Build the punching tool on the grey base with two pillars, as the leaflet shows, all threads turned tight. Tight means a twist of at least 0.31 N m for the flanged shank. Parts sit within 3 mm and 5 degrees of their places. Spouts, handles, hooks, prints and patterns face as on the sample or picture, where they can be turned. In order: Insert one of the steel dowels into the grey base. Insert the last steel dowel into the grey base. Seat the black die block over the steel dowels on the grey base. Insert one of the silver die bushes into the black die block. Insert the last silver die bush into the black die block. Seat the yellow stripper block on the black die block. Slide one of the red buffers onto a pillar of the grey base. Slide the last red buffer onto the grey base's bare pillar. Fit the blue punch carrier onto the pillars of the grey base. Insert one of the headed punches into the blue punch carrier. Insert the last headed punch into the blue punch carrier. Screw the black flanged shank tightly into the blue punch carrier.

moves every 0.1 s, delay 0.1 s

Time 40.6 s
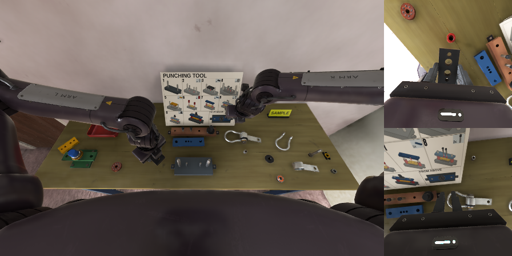C558 R551630348500591542600500499016e610535287 L463635300487599509562501579046e404541297 E500557

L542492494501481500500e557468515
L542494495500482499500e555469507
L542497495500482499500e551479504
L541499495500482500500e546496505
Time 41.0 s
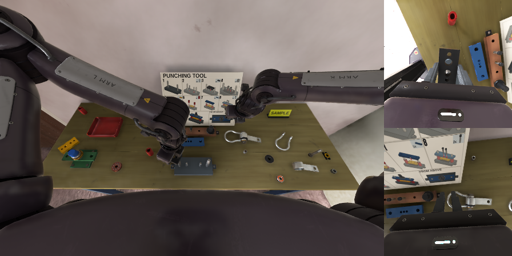C558 R551630347500591542600500499016e610535287 L481632298485599506537500593046e429527305 E500557

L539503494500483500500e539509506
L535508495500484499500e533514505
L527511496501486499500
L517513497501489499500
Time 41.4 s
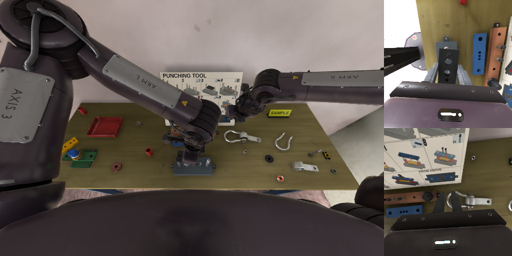C558 R551630348500591542600500499016e610535287 L498634297484599501512501599046e447529307 E500557

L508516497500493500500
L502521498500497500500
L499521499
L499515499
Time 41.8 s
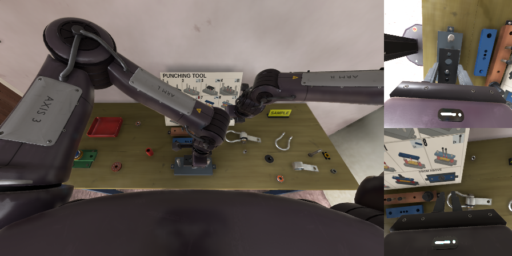C558 R551630348500591543600500499016e610535287 L504643296484599500500500600046e453535309 E500557

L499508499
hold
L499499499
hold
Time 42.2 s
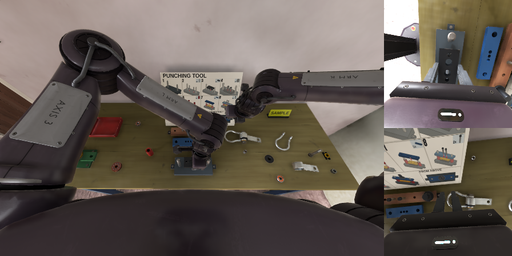C558 R551630347500591542600500499016e610535287 L504648296484599500500500600046e454539309 E500557

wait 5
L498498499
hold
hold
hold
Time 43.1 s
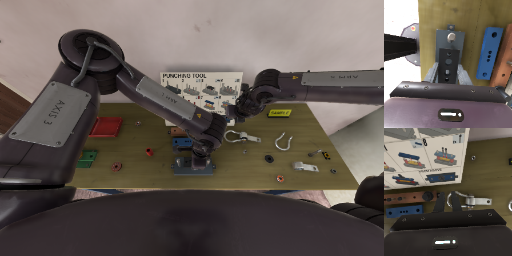C558 R551630348500591542600500499016e610535287 L503648296484599500500500600046e454539309 E500557

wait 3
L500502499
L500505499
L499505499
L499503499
